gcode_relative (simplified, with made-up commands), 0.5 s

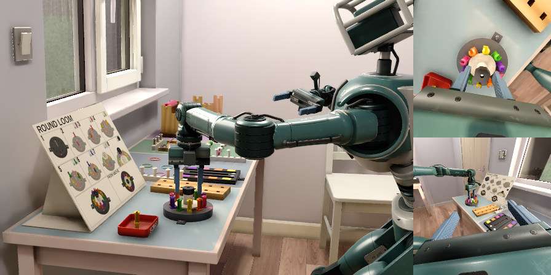R 327 -253 989, 51 86 -7, 83 -47 28, 110. L 509 233 811, 1 0 -100, -92 -38 -1, 49. Base. Camera 20 1576 1259, 30 -93 -21, -95 -32 2

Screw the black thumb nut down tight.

T2 G91 G1 X-12.6 Y-0.4 Z46.9 A-0.6 B-3.5 C3.4 S80.0
